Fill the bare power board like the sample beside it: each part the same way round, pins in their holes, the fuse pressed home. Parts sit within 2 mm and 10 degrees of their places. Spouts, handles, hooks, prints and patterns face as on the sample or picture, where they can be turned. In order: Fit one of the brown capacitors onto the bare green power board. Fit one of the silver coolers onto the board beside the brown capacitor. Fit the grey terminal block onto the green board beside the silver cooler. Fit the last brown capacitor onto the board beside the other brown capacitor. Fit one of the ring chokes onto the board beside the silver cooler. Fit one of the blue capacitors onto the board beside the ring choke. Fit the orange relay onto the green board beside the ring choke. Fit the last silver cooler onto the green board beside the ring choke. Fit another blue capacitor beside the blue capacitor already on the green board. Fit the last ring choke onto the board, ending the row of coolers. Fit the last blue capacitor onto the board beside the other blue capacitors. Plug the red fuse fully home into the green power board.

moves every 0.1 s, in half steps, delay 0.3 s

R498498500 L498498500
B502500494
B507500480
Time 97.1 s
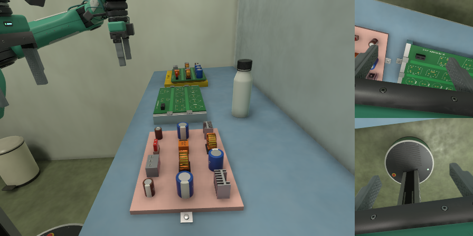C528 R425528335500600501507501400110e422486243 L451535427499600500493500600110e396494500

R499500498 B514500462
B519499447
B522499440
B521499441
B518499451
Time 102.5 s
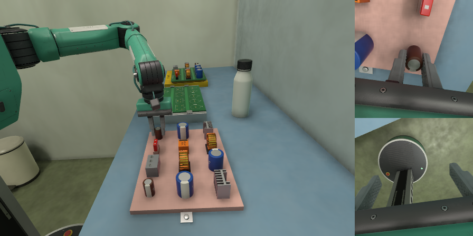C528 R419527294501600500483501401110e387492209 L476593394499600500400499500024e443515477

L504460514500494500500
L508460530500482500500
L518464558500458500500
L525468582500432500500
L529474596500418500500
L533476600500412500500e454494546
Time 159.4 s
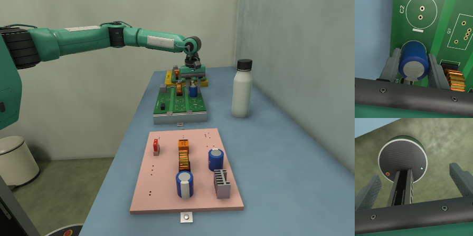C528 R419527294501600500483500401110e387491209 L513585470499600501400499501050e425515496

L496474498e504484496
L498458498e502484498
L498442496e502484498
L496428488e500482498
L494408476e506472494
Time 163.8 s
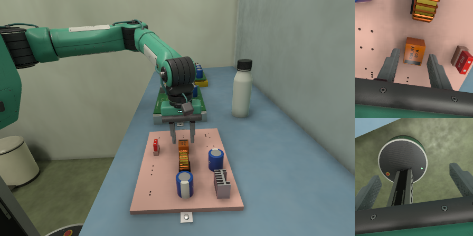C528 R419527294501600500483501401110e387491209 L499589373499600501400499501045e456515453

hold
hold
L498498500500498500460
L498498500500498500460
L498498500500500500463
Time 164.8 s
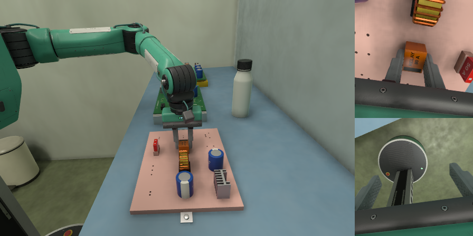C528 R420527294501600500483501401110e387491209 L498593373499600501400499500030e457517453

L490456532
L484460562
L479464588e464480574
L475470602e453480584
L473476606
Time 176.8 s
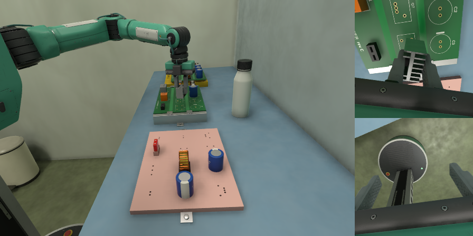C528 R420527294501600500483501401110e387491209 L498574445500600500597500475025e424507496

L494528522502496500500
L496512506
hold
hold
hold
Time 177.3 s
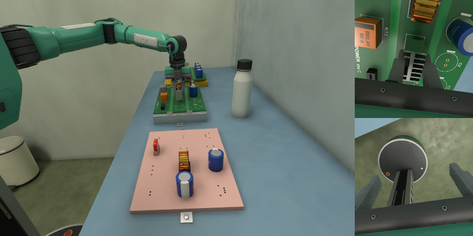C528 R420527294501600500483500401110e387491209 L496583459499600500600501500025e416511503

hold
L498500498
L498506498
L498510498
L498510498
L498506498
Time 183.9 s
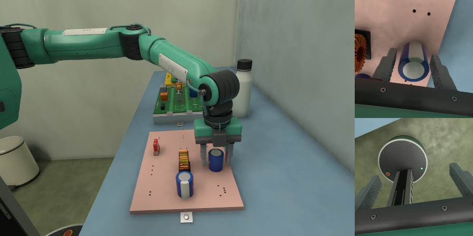C528 R419527293501600501483501401110e387491209 L520594353500600501600500500050e463517423

L498476502500500500490e500484496
L498464510
L496462524
L494464548
L493468576
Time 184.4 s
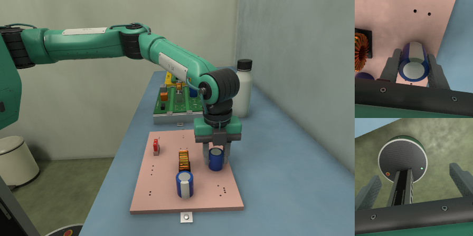C528 R420528293501600501483501401110e387491209 L520592353499600501600501500040e463516423

L491472596
L491478604
L491482606
L489486608
L489486606
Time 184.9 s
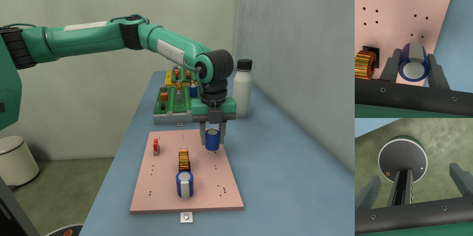C528 R420527293501600501483501401110e387491209 L519584367500600501600500500040e461510437

L491488606
L491488604
L491490604
L489490606e464492562
L491492606
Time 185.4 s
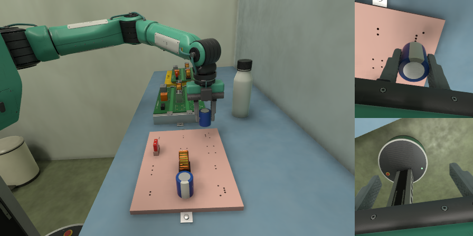C528 R419527294501600501483501401110e387491209 L517581394499600501600501500040e453508460

L491492604
L489496604
L491496604
L491498606
L489502600
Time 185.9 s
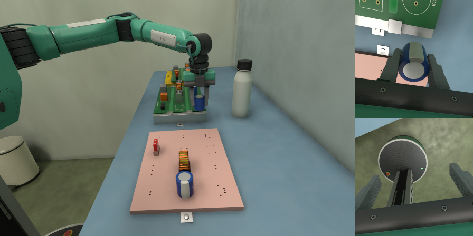C528 R419527294501600500483501401110e387491209 L515579422499600501600501500040e443507478

L489506590
L492510570
L496516548
L498514524e498502502
L498506508e502498498
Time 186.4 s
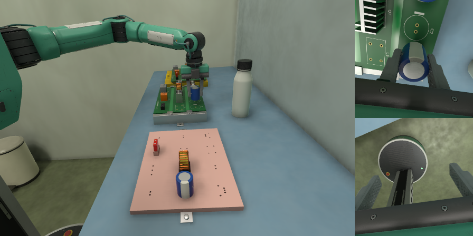C528 R420527294501600500483500401110e387491209 L513580448499600500600501500040e432509490

Le504498496
L496496498
hold
hold
hold
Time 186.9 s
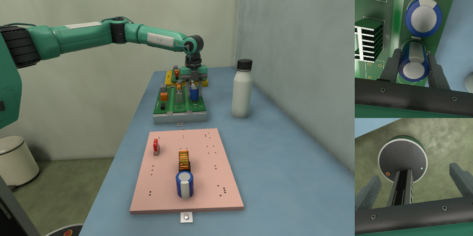C528 R420528294500600500483500401110e387491209 L513583455499600501600501500040e429510492

hold
L498496496
hold
L496496496
hold
hold
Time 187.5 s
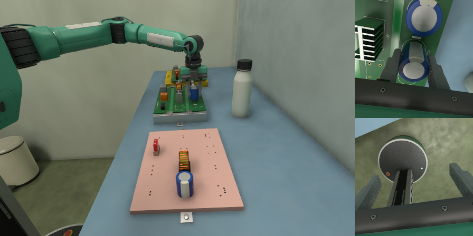C528 R420527294501600500483500401110e387491209 L513583455499600501600501500040e429510492

L498498498
L498500498
L498506498
L498510500
L498510500
L498508500
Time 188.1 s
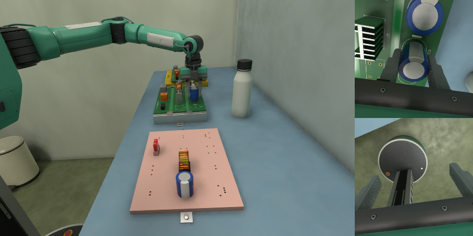C528 R420527294501600500483500401110e387491209 L513583455499600501600501500040e430510492

hold
L496500498
hold
L496498498500502500500
hold
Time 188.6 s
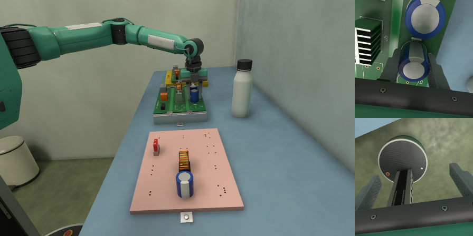C528 R420527294501600500483500401110e387491209 L513586455499600501600501500040e430511492

hold
L498498500500500500513
hold
hold
L498498498
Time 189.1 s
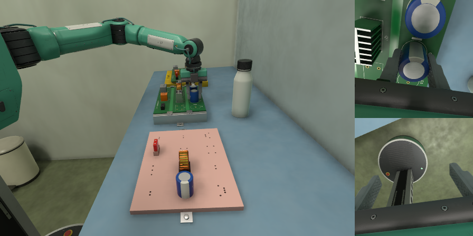C528 R420527294501600500483500401110e387491209 L513586455499600501600501499040e430511492

L498496498
L498484498
L496466498
L496448498
L496434494
L494418482
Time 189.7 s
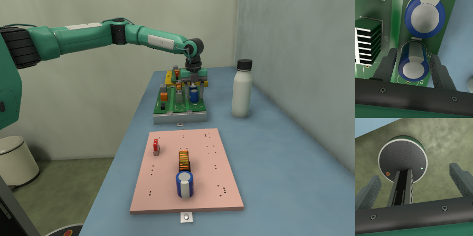C528 R420527294501600500483500401110e387491209 L513585455499600501600501499053e430511492

L492406466e506464490
L488410444
L487424424500500500489
L485448406
L483470394
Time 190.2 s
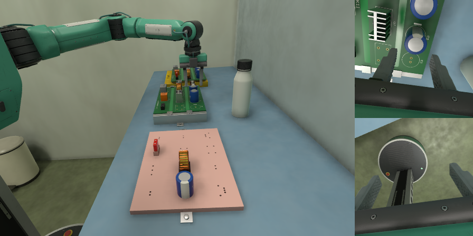C528 R420527294501600500483500401110e387491209 L512567451499600500600501500053e429505492

L481490392
L483502392e540488452
L483514392
L481520392
L481526394
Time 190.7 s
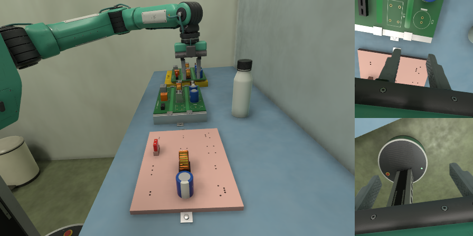C528 R420527294501600500483500401110e387491209 L509556427499600501600501500042e436500485

L483530396
L483532396
L483532396e542506428
L483532396e541506424
L483534398e539508420
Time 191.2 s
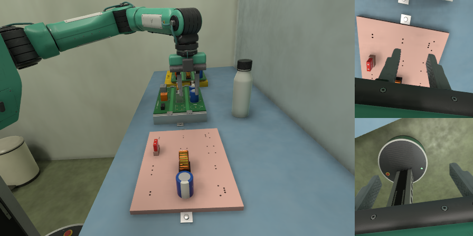C528 R420527294501600500483500401110e387491209 L505561402499600501600501500042e446499471

L483536398e537520418
L485536400e533518416
L485536408e527520422
L485534420
L488532442
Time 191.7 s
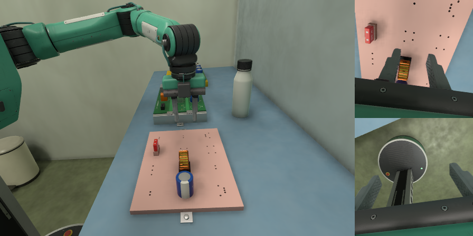C528 R419527294501600500483500401110e387491209 L501571372499600501600501500042e456502452

L492528464
L496516484
hold
hold
hold
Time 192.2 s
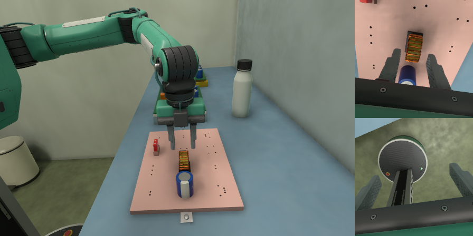C528 R419527293501600501483501401110e387491209 L499579354499600501600501500042e461506436

hold
hold
L498498506
hold
hold
hold
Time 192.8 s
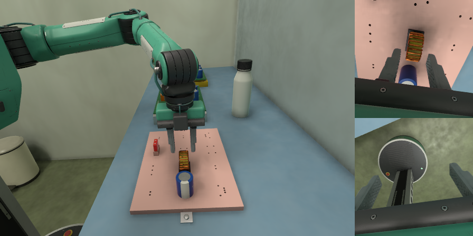C528 R419527293501600501483501401110e387491209 L498581353500600501600500500042e461507436

hold
L498514500
L500532500
L500542500
L500540502
L498536502
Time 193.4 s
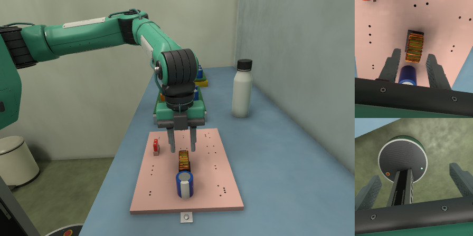C528 R419527293501600501483501401110e387491209 L498582353500600501600500500042e461507436

L498528502
L498518502500498500500
L498510502
L498504502
hold
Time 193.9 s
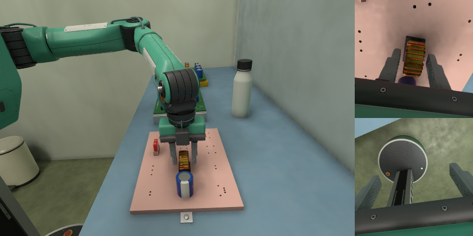C528 R420527294501600501483501401110e387491209 L499592353500600501600500500042e462513435

L498498502500500500460
L498498502500500500460
L498498502500500500462
hold
L498496502
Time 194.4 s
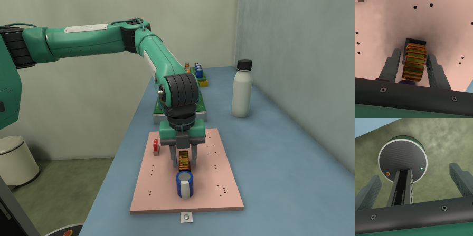C528 R419527294501600501483501401110e387491209 L499594353499600501600501500042e462513434

L498484502
L498468504
L496460516
L494460536
L496462568
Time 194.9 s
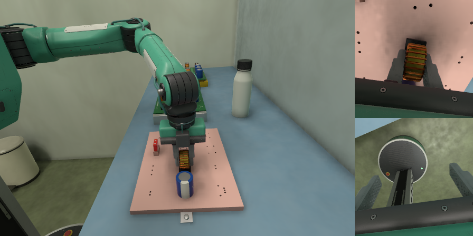C528 R420528294501600501483501401110e387491209 L499592353499600501600501500026e462513434

L495468596
L495476610
L495480614e465484588
L495484614
L493484612
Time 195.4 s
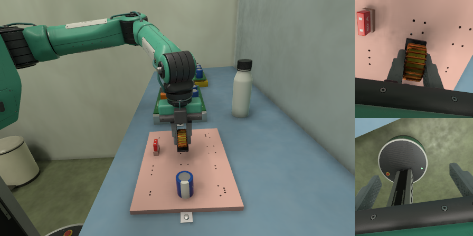C528 R419527293501600501483501401110e387491209 L498583368499600501600501500027e458508447

L493488612
L495490612
L495490614500502500500
L493490612e446502570
L493494612e446498562
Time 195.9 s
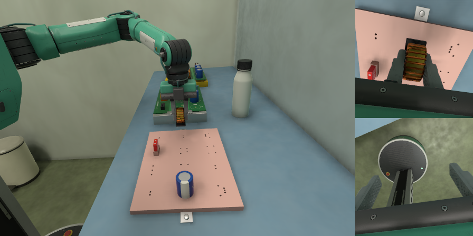C528 R419527294501600501483501401110e387491209 L497580398499600501600501500027e447506471

L493498610
L493504604
L495506592
L496516566
L498518540
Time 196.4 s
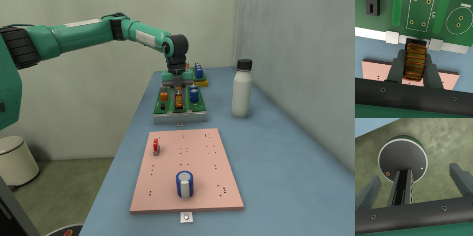C528 R419527294501600500483501401110e387491209 L496579427499600500600501499027e432507489

L498512518
hold
hold
hold
L498496498
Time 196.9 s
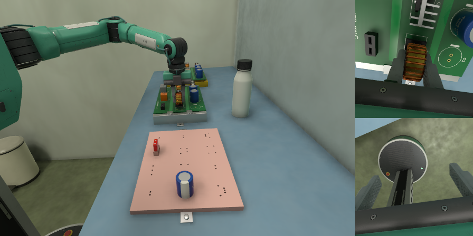C528 R420527294501600500483500401110e387491209 L495583440499600500600501500027e424509496

hold
L498496496
hold
L498496496
hold
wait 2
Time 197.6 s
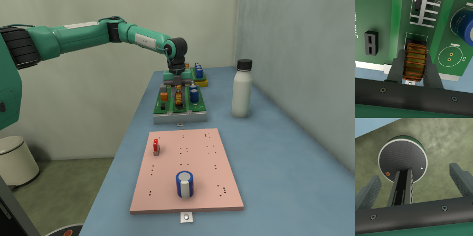C528 R420527294501600500483500401110e387491209 L495583439499600500600501499027e424509496

L498500500
L498502500
L498506500
L498510498
L496512498
L496508498500498498500
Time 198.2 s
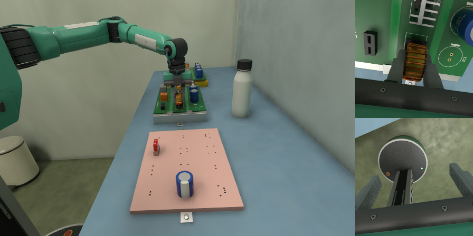C528 R420527294501600500483500401110e387491209 L495583439499600500600501499027e425509496

L498502500
L498500500500500500500
hold
hold
L498500500500500500513
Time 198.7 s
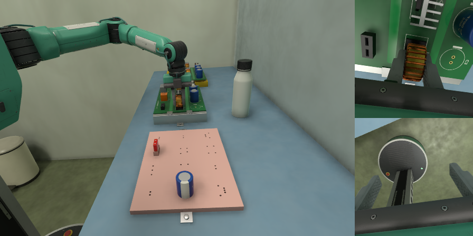C528 R420527294501600500483500401110e387491209 L495586439500600501600500500027e425510496

hold
hold
hold
L496496498
L498482498
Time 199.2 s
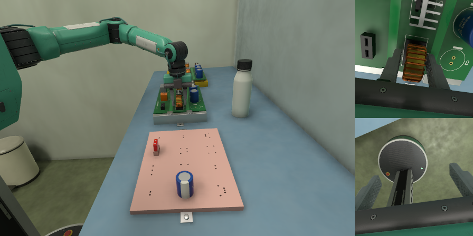C528 R420527294501600500483500401110e387491209 L495586439499600501600501500040e425510496

L498466500
L498450498
L496436494e498476500
L496418486e504470494
L498404476e508468490
L498404456500500500500e520466478
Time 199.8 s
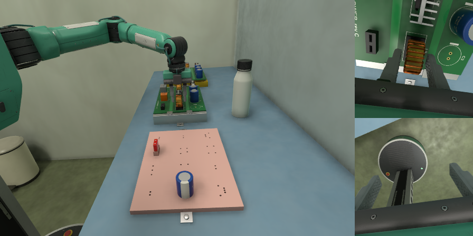C528 R420527294501600500483500401110e387491209 L495582439499600501600501500040e424509496

L500412438500500500514
L501432418
L501450404
L499474396
L499492392
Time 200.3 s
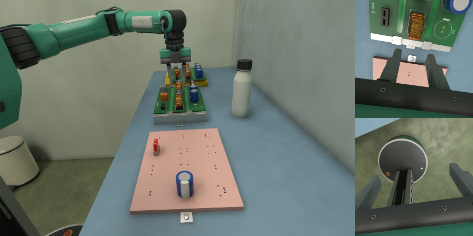C528 R419527294501600500483500401110e387491209 L495558431499600500600501500048e427500493

L499508392
L501516394e554492426
L501524394e553494422
L501530394
L499534396
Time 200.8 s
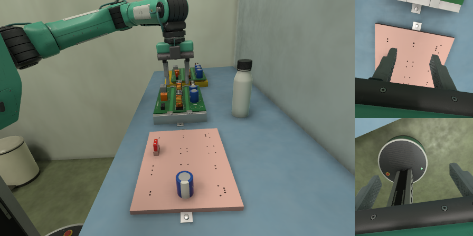C528 R420527294501600500483500401110e387491209 L496552404499600501600501500054e441496478

L501534398
L501536400
L501536398
L501538400
L501538400
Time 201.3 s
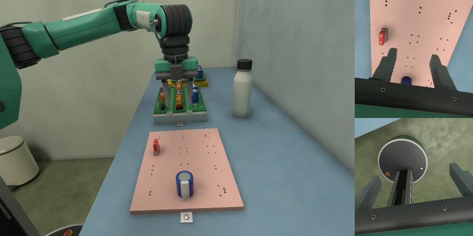C528 R420527294501600500483500401110e387491209 L497561377499600501600501500054e453496458

L501540402
L501542404
L499542414e513522410
L498540426
L500536448
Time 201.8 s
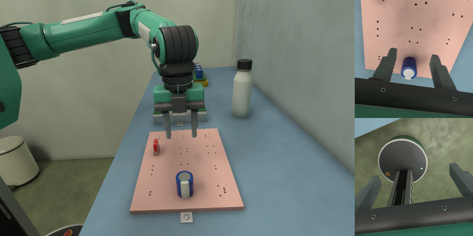C528 R420527294501600500483501401110e387491209 L498570353499600501600501500054e461502434

L500530468
L498518488
L498504498
hold
hold
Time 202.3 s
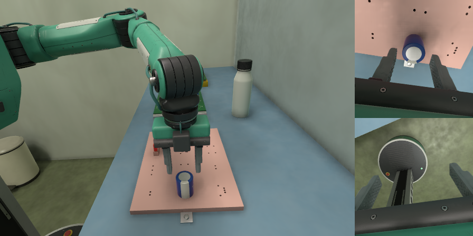C528 R419528293501600501483501401110e387491209 L499581333499600501600501500054e463507416

hold
hold
L498498504
L498498508
hold
hold
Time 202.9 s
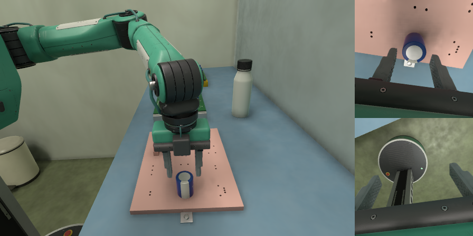C528 R419527293501600501483501401110e387491209 L499582332500600501600500500054e463508416

hold
L498514500
L498528498
L498538500
L498538502
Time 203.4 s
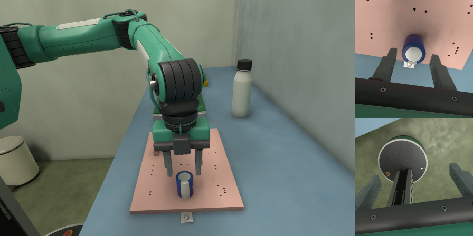C528 R419527293501600501483501401110e387491209 L499582333500600501600500500054e463508416

L498532504
L498524502
L498516502
L498510502500500500460
L498502502500500500460
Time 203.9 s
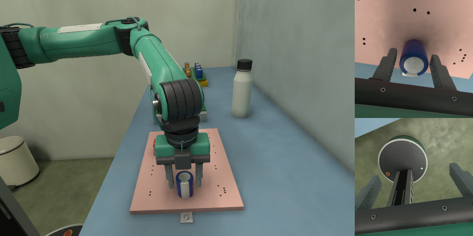C528 R420527293501600501483501401110e387491209 L499592333500600501600500500054e463513415

L498500502500500500460
L498498502500500498490
L498496502500500500490
L498484502500500500490
L498470506500502500500
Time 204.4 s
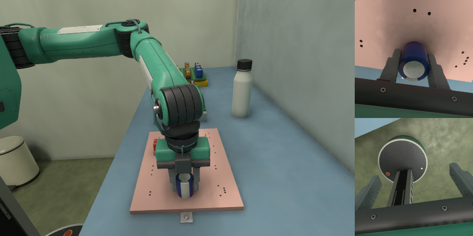C528 R419527293501600501483501401110e387491209 L499594332500600501600500500040e463514415

L500462518500508498500
L502462534498520500500
L508466562498544500500
L511470584500568500500
L511476598500582500500
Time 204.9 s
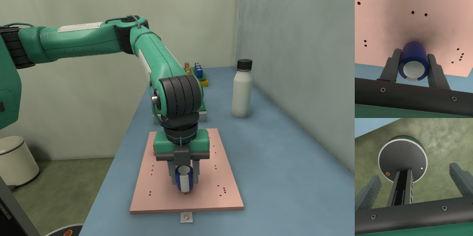C528 R420528293501600501483501401110e387491209 L499589334500600501600500498040e463511416

L511480600500588500500
L511482598500588498500
L511484598500588498500
L511486598500588498500
L511488600502590500500e476498572
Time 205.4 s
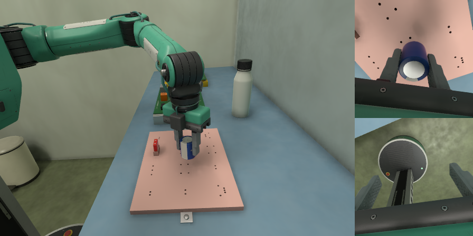C528 R420527294501600501483501401110e387491209 L502582357500600500576500436040e461508436

L511488600502590500500e476496564
L511488598500590500500e470498568
L511490598500588500500e468504566
L511490598500588498500e472504556
L511492598502588498500
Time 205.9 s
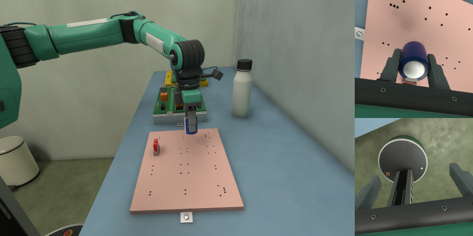C528 R420527294501600501483501401110e387491209 L505579382500600500507500400040e455507457

L511494598502588500500
L511496598502588500500
L511496598500590500500
L511498598502590500500
L509500596502586500500e470502536
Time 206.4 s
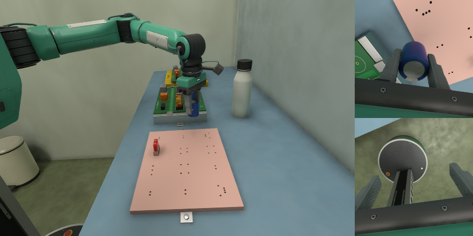C528 R419527294501600500483501401110e387491209 L509578408499600500434499425040e446508473

L509506588502576500500e474504530
L509510578500562500500e482508522
L506518556500536500500e488512514
L502522534e494508506
L500514514
